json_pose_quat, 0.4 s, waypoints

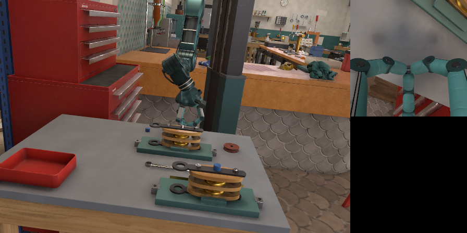R 189 342 891, 0 0 -100, 95 -32 0, 8, tips 0 -12 135, 11 6 135, -11 6 136. Base. Camera 544 1287 1277, -29 -90 -33, -96 28 10
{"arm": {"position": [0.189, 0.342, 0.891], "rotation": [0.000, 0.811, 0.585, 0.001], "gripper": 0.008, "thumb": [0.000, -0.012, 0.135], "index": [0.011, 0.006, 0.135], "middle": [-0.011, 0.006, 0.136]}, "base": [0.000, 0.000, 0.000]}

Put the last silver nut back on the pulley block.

{"arm": {"position": [0.219, 0.372, 0.953], "rotation": [0.000, 0.832, 0.555, 0.002], "gripper": 0.000, "thumb": [0.000, -0.005, 0.130], "index": [0.000, 0.000, 0.127], "middle": [0.000, 0.000, 0.127]}}
